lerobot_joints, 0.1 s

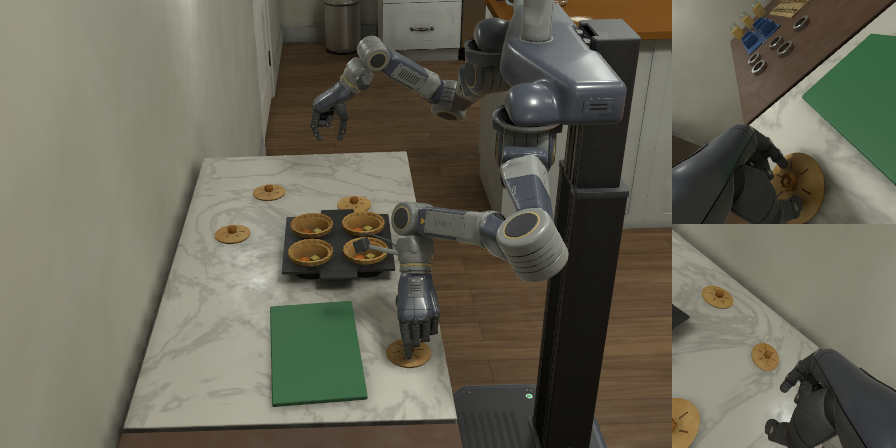R joints 72 58 -63 114 51 -90 21, 463 -314 153, 0 0 -100, 100 0 0, 21, tips 15 21 125, 16 72 125, 6 43 74, -10 40 66, -21 39 60. L joints 79 81 -117 124 43 -102 140, 311 383 24, 0 0 -100, -3 -100 0, 22, tips 15 -21 124, 15 -73 126, 6 -43 74, -10 -40 66, -22 -39 60. Torso joints 589. Base. Camera 408 1669 1021, 2 -87 -49, -100 -1 -3
{"right_j1.pos": 72.3, "right_j2.pos": 58.0, "right_j3.pos": -62.9, "right_j4.pos": 114.2, "right_j5.pos": 50.9, "right_j6.pos": -90.5, "right_j7.pos": 21.2, "right_grip.pos": 22, "right_thumb_x.pos": 15.2, "right_thumb_y.pos": 21.4, "right_thumb_z.pos": 124.8, "right_index_x.pos": 15.5, "right_index_y.pos": 72.1, "right_index_z.pos": 125.0, "right_middle_x.pos": 6.3, "right_middle_y.pos": 43.4, "right_middle_z.pos": 74.3, "right_ring_x.pos": -9.8, "right_ring_y.pos": 40.4, "right_ring_z.pos": 66.0, "right_little_x.pos": -20.9, "right_little_y.pos": 39.3, "right_little_z.pos": 59.7, "left_j1.pos": 78.6, "left_j2.pos": 81.1, "left_j3.pos": -117.3, "left_j4.pos": 123.5, "left_j5.pos": 42.9, "left_j6.pos": -101.5, "left_j7.pos": 140.5, "left_grip.pos": 23, "left_thumb_x.pos": 14.9, "left_thumb_y.pos": -21.3, "left_thumb_z.pos": 124.2, "left_index_x.pos": 15.0, "left_index_y.pos": -72.6, "left_index_z.pos": 125.6, "left_middle_x.pos": 6.2, "left_middle_y.pos": -43.4, "left_middle_z.pos": 74.3, "left_ring_x.pos": -9.8, "left_ring_y.pos": -40.1, "left_ring_z.pos": 65.9, "left_little_x.pos": -21.6, "left_little_y.pos": -38.7, "left_little_z.pos": 59.8, "t1.pos": 589.1, "forward.pos": 0.0, "left.pos": 0.0, "turn_left.pos": 0.0}

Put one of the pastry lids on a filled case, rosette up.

{"right_j1.pos": 72.3, "right_j2.pos": 58.0, "right_j3.pos": -62.9, "right_j4.pos": 114.2, "right_j5.pos": 50.9, "right_j6.pos": -90.5, "right_j7.pos": 21.2, "right_grip.pos": 22, "right_thumb_x.pos": 15.4, "right_thumb_y.pos": 21.4, "right_thumb_z.pos": 124.9, "right_index_x.pos": 15.4, "right_index_y.pos": 72.3, "right_index_z.pos": 125.0, "right_middle_x.pos": 6.2, "right_middle_y.pos": 43.5, "right_middle_z.pos": 74.7, "right_ring_x.pos": -9.9, "right_ring_y.pos": 40.4, "right_ring_z.pos": 66.0, "right_little_x.pos": -21.2, "right_little_y.pos": 39.5, "right_little_z.pos": 59.6, "left_j1.pos": 78.6, "left_j2.pos": 81.1, "left_j3.pos": -117.3, "left_j4.pos": 123.5, "left_j5.pos": 42.9, "left_j6.pos": -101.5, "left_j7.pos": 140.5, "left_grip.pos": 6, "left_thumb_x.pos": 14.8, "left_thumb_y.pos": -33.3, "left_thumb_z.pos": 124.2, "left_index_x.pos": 15.0, "left_index_y.pos": -59.6, "left_index_z.pos": 125.6, "left_middle_x.pos": 6.1, "left_middle_y.pos": -43.4, "left_middle_z.pos": 74.4, "left_ring_x.pos": -9.9, "left_ring_y.pos": -40.3, "left_ring_z.pos": 65.5, "left_little_x.pos": -21.2, "left_little_y.pos": -39.2, "left_little_z.pos": 59.4, "t1.pos": 589.1, "forward.pos": 0.0, "left.pos": -0.1, "turn_left.pos": 0.0}
